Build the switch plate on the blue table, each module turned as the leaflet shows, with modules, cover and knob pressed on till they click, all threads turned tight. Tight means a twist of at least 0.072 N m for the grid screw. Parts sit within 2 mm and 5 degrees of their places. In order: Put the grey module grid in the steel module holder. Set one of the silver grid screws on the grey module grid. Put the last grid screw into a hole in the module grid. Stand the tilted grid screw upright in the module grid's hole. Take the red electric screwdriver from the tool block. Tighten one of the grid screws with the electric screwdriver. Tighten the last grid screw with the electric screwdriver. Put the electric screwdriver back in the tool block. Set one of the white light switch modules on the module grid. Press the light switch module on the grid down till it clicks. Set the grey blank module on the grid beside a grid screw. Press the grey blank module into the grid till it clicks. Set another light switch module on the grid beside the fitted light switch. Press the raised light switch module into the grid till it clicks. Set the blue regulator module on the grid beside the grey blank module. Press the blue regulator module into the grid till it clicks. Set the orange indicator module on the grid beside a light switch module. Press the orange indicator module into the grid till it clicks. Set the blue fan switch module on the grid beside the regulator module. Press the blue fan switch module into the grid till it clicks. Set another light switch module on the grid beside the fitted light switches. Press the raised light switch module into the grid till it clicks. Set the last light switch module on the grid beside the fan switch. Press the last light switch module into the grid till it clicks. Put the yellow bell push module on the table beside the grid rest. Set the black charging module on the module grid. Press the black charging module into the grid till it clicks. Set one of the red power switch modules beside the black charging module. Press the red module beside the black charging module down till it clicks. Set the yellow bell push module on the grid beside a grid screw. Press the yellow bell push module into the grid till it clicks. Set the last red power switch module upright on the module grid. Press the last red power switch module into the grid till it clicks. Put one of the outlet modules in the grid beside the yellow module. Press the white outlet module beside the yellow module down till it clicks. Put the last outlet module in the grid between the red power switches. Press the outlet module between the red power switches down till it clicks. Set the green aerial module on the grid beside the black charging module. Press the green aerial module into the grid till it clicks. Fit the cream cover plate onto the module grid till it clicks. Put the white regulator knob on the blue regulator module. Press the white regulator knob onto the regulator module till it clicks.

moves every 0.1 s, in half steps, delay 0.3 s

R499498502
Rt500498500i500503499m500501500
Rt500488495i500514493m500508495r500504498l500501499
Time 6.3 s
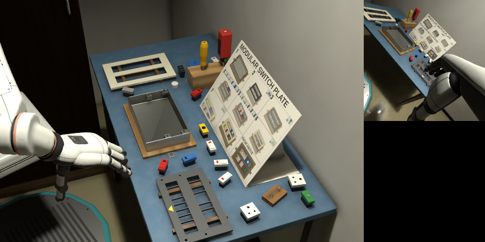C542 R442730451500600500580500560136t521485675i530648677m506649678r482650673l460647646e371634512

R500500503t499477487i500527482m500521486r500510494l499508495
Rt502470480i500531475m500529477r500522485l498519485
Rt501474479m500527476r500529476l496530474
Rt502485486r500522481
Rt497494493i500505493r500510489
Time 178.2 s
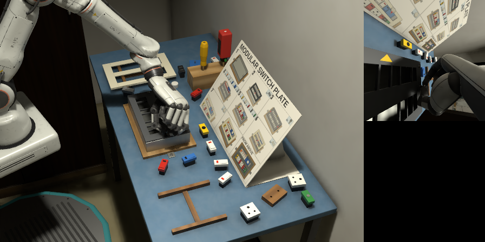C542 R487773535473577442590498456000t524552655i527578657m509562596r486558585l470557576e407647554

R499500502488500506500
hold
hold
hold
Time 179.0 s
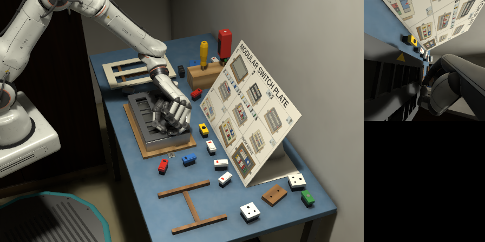C542 R487772535468565431590498456000t524552655i527578657m509562594r486559584l469558576e412653559

R498502499
R498502499
R498502499
R498502499t501503499
Rm500500501
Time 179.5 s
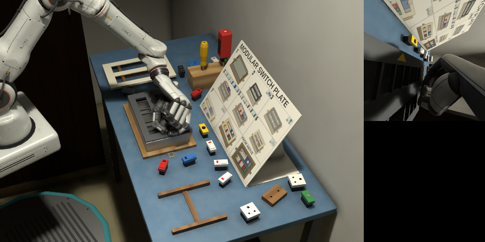C542 R487773535468565431590498456000t524552654i527578657m509562594r486559584l469558576e413653559

Rr500500501l501500501
Rm500500502
Rt500501500
Rr500500501l500499501
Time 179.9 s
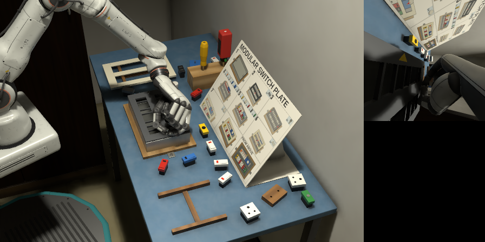C542 R487773535468565431590498456000t525554654i527576656m509562595r486559584l470558576e413653559

Ri500498500
R498498499498500499500
R498498499495500496500t500502499l501500500
R497500500494500495500
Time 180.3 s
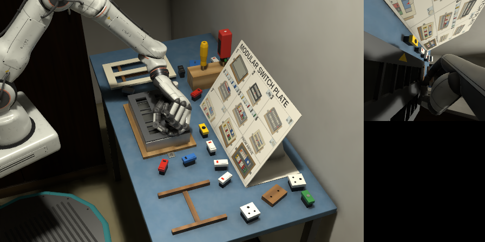C542 R487773535468565431590498456000t525554654i527576656m509562596r486559586l469557577e413653559

R497500500490500493500i500498499
R499500502491500491500
R500500500494500495500
R498500499497500498500
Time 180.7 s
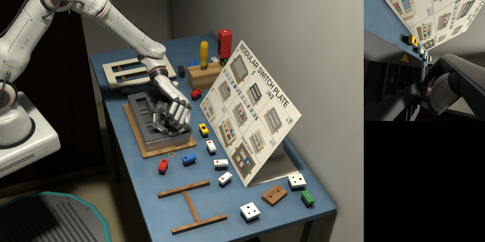C542 R487773535470562428590492456000t524554654i527576657m509562596r486559586l470557578e414654561

R497500498498500499500
hold
hold
R498498499i500497499r500500499
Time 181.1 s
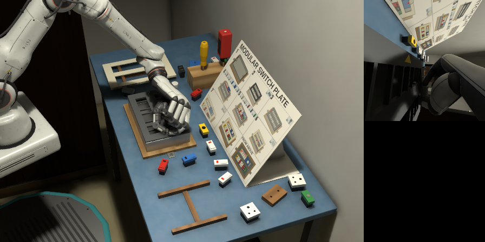C542 R487773535472561426589488457000t524554654i526576656m509562596r486559586l470557578e414655562

R498496499498500499500m500500499l500501499
R498496499498500496500t500502500r500501498
R498498499i500498499r500500499
R498500499500500497500
Rm500500501r500500501l501499501
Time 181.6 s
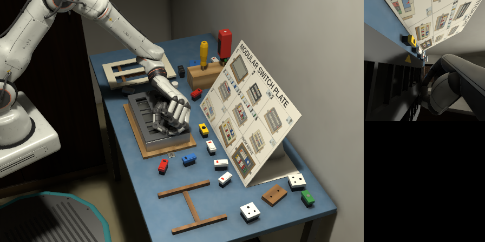C542 R487773535472561425589488457000t524554654i526575657m509562596r486559585l469557577e414656562

R500500500r500500501
hold
hold
hold
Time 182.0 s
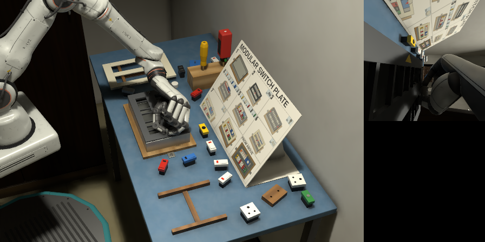C542 R488773535473561425589486457000t524554654i526576657m509562596r486559585l469557577e414656563

Rt500501500i500499500
Rt500499500i500499500
Ri500501500
Rt500498500i500502500
Rt500498500i499503500
Rt500497500i499503500
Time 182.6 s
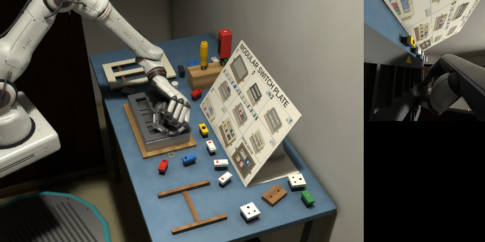C542 R488773535473561425589486457000t523554655i526576657m509562596r486559586l470557577e414656563

Rt501490500i499510499m500500503r500500503l500500502
Rt502487500i499511499m500499505r500498504
Rt502487501i499508500m500498505r500499506l500499502
Rt502490501m500499505r500498504l500500502
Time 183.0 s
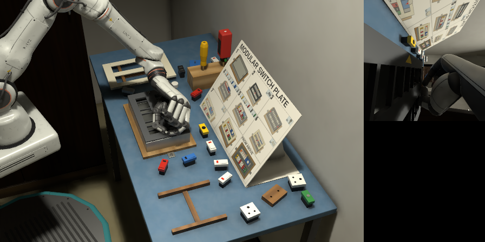C542 R488773535473561425589486457000t523552654i526579657m509562596r486559586l470557577e414656563

R498500499t503494502r500500503l500500502
R497498498508500496500r500500502l501500502
R495496496515502493500m499501502l501500502
R493496493521502491500t503498502l500500502
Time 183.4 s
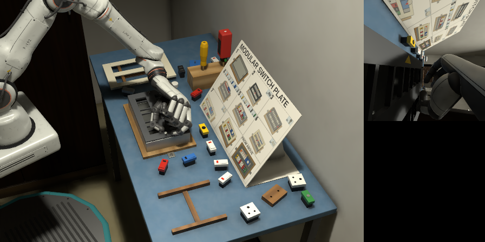C542 R488773535473561425589486457014t523540653i525589657m509560603r486557592l469556580e414656563

R493496493527502490500t503500502l500500502
R493498493528502488500m500501501
R494500491528502488500t502501502l501499501
R494500491525502489500t501501501l501499501
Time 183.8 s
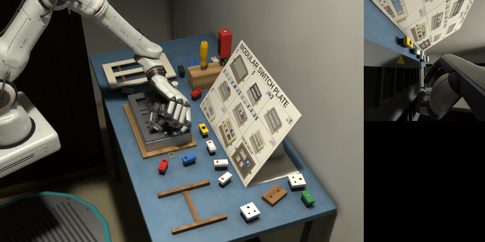C542 R487773535476571434588487454015t525539654i525589657m509561605r486557593l469556583e409650557

R493500490525504489500t501501501
R494502491523502489500t500501501
R496502492519502491500
R496500495511502495500
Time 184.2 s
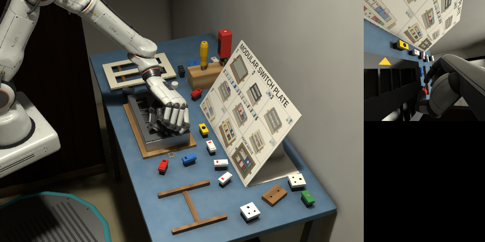C542 R487773535481585450586490451013t526541655i525589657m509562605r486557593l470555584e402643551

hold
Rt499500500
hold
Rt499502500i500497500
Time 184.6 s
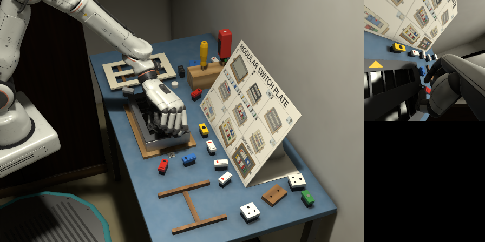C542 R486774534485591461585492448012t526542655i525589657m509562605r486557593l470555585e399641548

R500500500t499505500i500495500
Ri501495500
Rt500504500i501494500
Rt501503500i501494500
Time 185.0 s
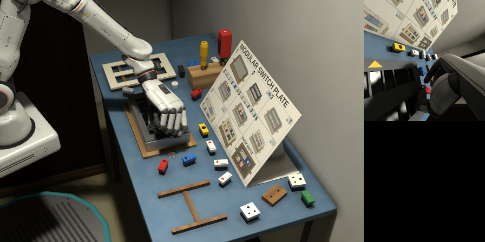C542 R486774534485591461585492448009t524544655i525587657m509562605r486557593l470555585e399641548

Rt500503500i500494500
Rt500503500i500494500
Rt500504500i501494500
Rt500504499i501494499
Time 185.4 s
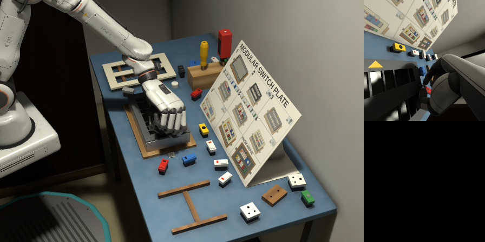C542 R486774534485591460585492448001t524549655i526580657m509562605r486557593l470555585e399641548

Rt500501499i500498498
Rt500502498i500497497m500500497r500500497l500501497
Rt501502498m500499495r500500496l501500496
Rt501504499i501496499m500500495r500500496l501500496
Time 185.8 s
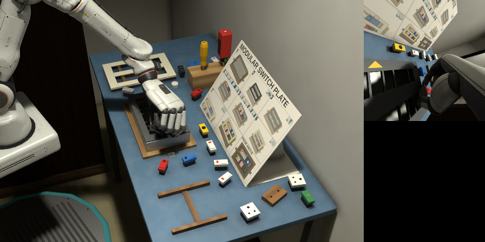C542 R486774534485591460585492448000t524551655i526577658m509562605r486557593l470555585e399641548

Rm500500495r500500496l501501496
R500498500498500503500m500500495r500500496l500501497
R502498501491500509500
R503498502488500513500m500501497r499501497l500501498
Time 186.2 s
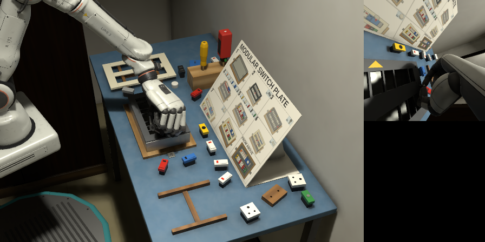C542 R486774534485590460585492448000t524551655i527576657m509562600r486557589l470556580e399641548

R503500502485500517500
R502500501484500518500t500502499i500498499m500501499r499502498
R502500504483500517500i500498499
R502498504485500514500
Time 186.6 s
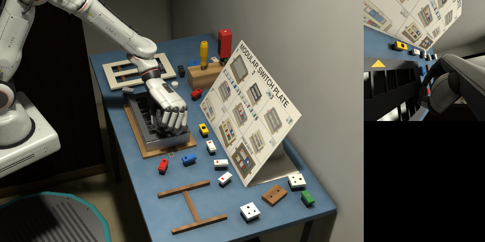C542 R487774534477585453586495449000t525554654i527574656m509562595r486557585l470558577e403644550

Rm500500499l500500499
hold
hold
Rm500500501l501500501
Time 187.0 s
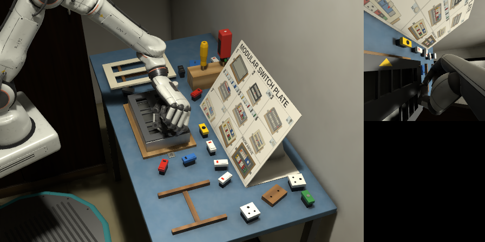C542 R487773534468577445586499449000t525555654i527573656m509562594r486558584l469558576e408648554

Rt500494501i499507501m500500503r500500503l501500502
Rt499486502i497518501m500501506r500500505l501498506
Rt499482501i497523501m500500505r500500506l500500505
Rr500501505l500500504
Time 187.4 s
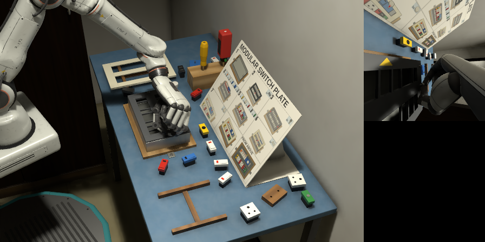C542 R487773534469577445586499449000t525554654i527574656m509562595r486559585l469558577e408648554

Rm499500503r500500503l500500502
Rm499499506r500499502
Rl501499501
Rr500499502l501499501
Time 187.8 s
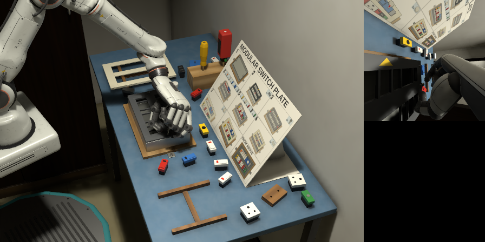C542 R487773534469577445586499449022t524536655i524596657m509562600r486559591l469557582e408648554

Rl501499501
Rr500499501l501499501
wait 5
R496498499
hold
hold
R500498503493498503500t500502500i500498500
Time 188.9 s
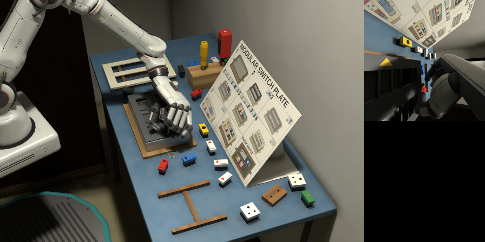C542 R487773534469577445586499449022t524536655i524597657m508561605r486557594l470555584e408648554

R501496506486496505500t501507500i501493500
R503498510484492505500t500512500i501489500
R501500508481492506500t500502500i500498499m500501499r500500499l500501499
R501500508481492506500t500497500i500498500m500501500r500500501l500501500
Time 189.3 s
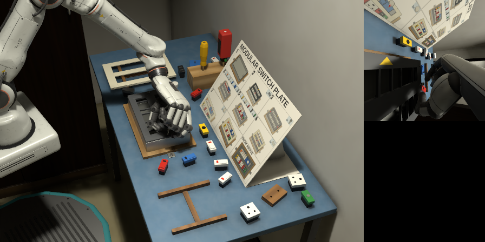C542 R487773535468575442586498450021t524537655i524596657m508561605r486557594l470555584e409649555

R503500510481492506500t500498500i500496500r500500501
R501500508482494504500t500502500i500495500r500500501l500500501
R500502507485494504500t500505500
Rt500506500
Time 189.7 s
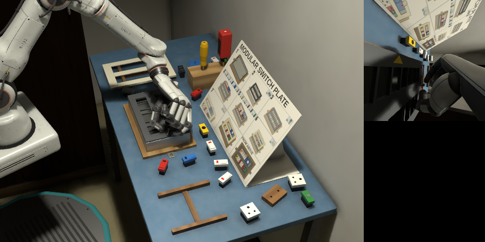C542 R488772536469565431589495456014t524541655i525591657m508562605r486557594l470556584e413654560

Rt500501499i500497499r500500499l501500499
Rt501501499i501496499m500500496r500500496l501500496
Rt500501500i500499500m500500501r500500499l501500500
Rt500501500i500498499m501500500l500500501
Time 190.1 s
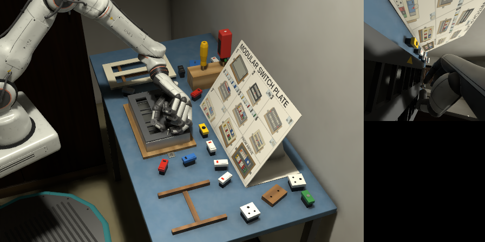C542 R488772537470558424591494459007t524546655i525587657m509562605r486557594l469556585e414656563

Rt500499500i500501500m500500503r500500502
R500500497t500501500
hold
hold
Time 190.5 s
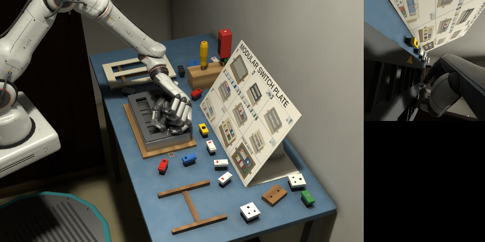C542 R488772537470558425591494459005t524547654i525585656m509562604r486557593l470556584e414656563

hold
Rt500505500i500495500
hold
Ri500495500
Rt500503500i501495500
